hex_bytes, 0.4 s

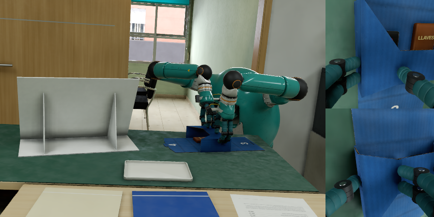R 215 387 1476, 10 91 -39, 23 -41 -88, 47, tips 0 -33 146, 12 31 146, -12 31 146. L 247 385 1340, -7 96 28, -24 -29 93, 47, tips 0 32 146, 12 -32 147, -12 -32 147. Base. Camera 447, 1 21 98, 100 -6 0

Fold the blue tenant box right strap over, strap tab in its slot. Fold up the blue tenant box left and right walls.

9327C97E87FC685B3EBFC80080E7F98008008008008008008AF8858288086FEB6CC0F80080080080080D7FE8008137F9800800800
